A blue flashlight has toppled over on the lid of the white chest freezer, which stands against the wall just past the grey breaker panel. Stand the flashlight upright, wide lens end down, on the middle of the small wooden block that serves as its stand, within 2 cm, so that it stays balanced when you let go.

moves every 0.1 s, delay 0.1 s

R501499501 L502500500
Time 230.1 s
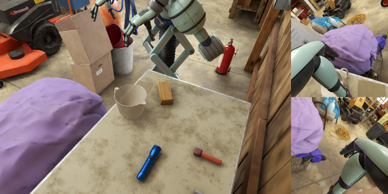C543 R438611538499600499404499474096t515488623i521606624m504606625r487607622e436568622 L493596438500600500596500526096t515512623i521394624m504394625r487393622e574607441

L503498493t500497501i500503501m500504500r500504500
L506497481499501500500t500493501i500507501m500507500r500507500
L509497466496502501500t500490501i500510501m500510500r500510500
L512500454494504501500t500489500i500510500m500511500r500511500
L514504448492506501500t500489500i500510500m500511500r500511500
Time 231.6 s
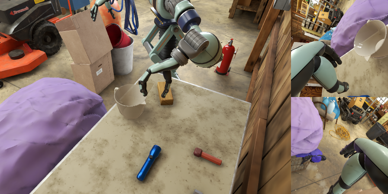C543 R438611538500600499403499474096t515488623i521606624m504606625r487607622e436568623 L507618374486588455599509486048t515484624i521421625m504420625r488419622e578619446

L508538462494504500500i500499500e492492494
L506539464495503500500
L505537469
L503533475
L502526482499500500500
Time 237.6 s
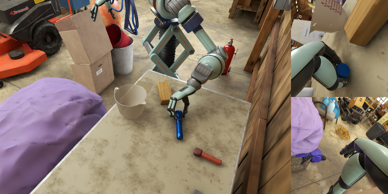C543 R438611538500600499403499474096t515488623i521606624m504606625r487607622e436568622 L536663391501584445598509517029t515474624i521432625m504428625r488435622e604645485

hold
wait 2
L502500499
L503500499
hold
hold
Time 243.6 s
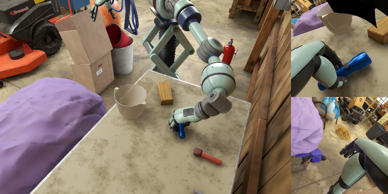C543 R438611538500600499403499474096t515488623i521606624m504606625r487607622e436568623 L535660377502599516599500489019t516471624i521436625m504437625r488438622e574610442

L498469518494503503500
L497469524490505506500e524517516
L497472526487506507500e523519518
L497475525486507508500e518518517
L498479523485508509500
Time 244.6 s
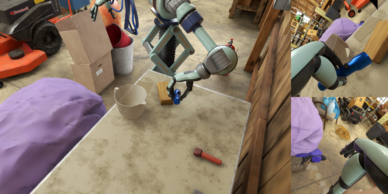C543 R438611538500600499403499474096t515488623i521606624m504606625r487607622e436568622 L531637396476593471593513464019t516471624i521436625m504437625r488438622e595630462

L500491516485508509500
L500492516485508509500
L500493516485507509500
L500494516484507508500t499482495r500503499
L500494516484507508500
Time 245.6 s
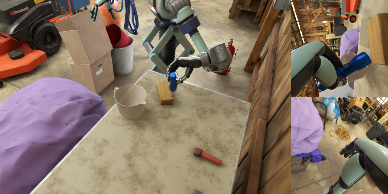C543 R438611538500600499403499474096t515488623i521606624m504606625r487607622e436568622 L529629412439551439574509433019t516471624i521436625m504437625r487438622e594651483

L499497518485507508500
L499498520485508509500
L498500521485507509500
L498502522486506507500
L498506521489505506500
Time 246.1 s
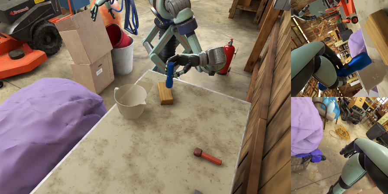C543 R438611538500600499403499474096t515488623i521606624m504606625r487607622e436568623 L527627422425522437564499423019t516471624i521436625m504437625r487438622e587661494

L498510517493504504500
L499511512496503502500
L500506506
hold
Lm500503499
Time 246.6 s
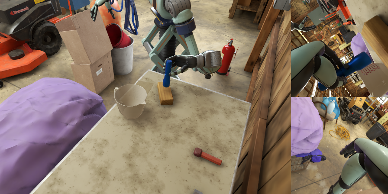C543 R438611538500600499403499474096t515488623i521606624m504606625r487607622e436568623 L525631429421512439560494420019t516471624i521436625m504437625r487438622e583666503

hold
hold
hold
L503500500
hold
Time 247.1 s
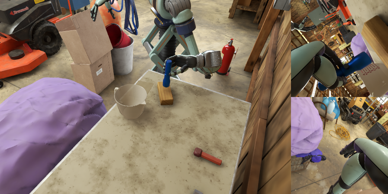C543 R438611538500600499403499474096t515488623i521606624m504606625r487607622e436568623 L525631429421512440560494420019t516471624i521436625m504437625r487438622e583665503

hold
hold
L501508501499500501500
L501517501498500501500
L501518501
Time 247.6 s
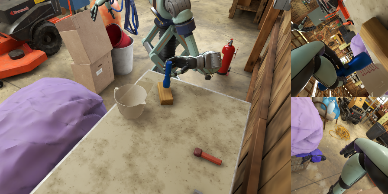C543 R438611538500600499403499474096t515488623i521606624m504606625r487607622e436568623 L525634429421511439560494420019t516471624i521436625m504437625r487438622e583666504

L501513501
L501509501
L501505500
hold
hold
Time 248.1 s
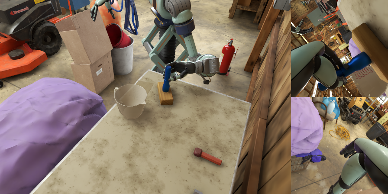C543 R438611538500600499403499474096t515488623i521606624m504606625r487607622e436568623 L525639429421510439560493420019t516471624i521436625m504437625r487438622e581667507

Lt499487496i500508497m500502499
Lt500495499i500503499m500501500r500501500
Lt500501500i500499500m500499500r500499500
hold
Lt500501500i500499500m500499500r500499500
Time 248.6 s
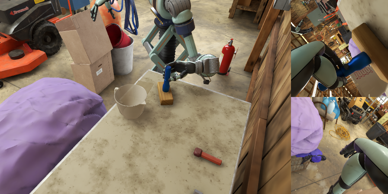C543 R438611538500600499403499474096t515488623i521606624m504606625r487607622e436568623 L525639429421511439560493420022t516473624i521435625m504436625r487437622e581667507

Li500499500m500499500r500499500
Lt500503500i500497500m500497500r500497500
Lt500506500i500493500m500493500r500492500
Lt500509500i500491500m500490500r500489500
Lt500510500i500489500m500488500r500486500
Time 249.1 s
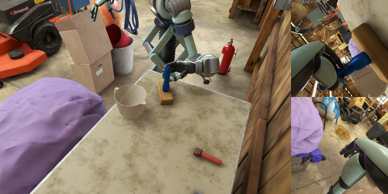C543 R438611538500600499403499474096t515488623i521606624m504606625r487607622e436568623 L525639429421511439560493420032t516477624i521430625m504431625r487432622e581667507

Li500493500
hold
hold
hold
L502500501
L507499505
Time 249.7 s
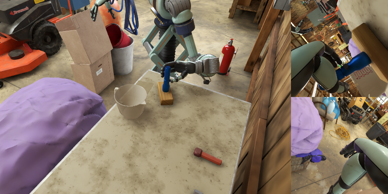C543 R438611538500600499403499474096t515488623i521606624m504606625r487607622e436568623 L525639429421511439560493420049t516485624i521421625m504421625r487420622e581667507

L513496509
L521490515
L527483520
L528475522
L526470520
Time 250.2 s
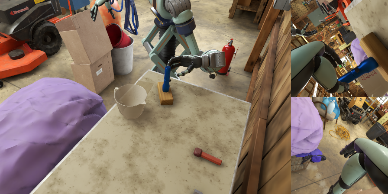C543 R438611538500600499403499474096t515488623i521606624m504606625r487607622e436568623 L535634436421511439560493421049t516486624i521421625m504421625r487420622e586666512

L520470515
L513475509
L507485504
hold
hold
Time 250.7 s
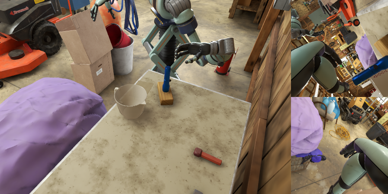C543 R438611538500600499403499474096t515488623i521606624m504606625r487607622e436568623 L542622442421511439560493421049t516486624i521421625m504421625r487420622e593662512

hold
L501500501
hold
hold
hold
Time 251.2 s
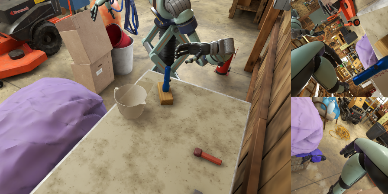C543 R438611538500600499403499474096t515488623i521606624m504606625r487607622e436568623 L542622442421511439560493421049t516486624i521421625m504421625r487420622e593662512

hold
hold
hold
hold
hold
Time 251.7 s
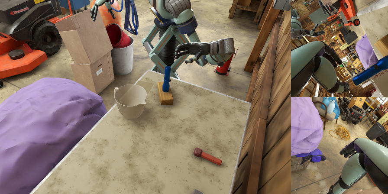C543 R438611538500600499403499474096t515488623i521606624m504606625r487607622e436568623 L542622442421510439560493421049t516486624i521421625m504421625r487420622e593662512

done
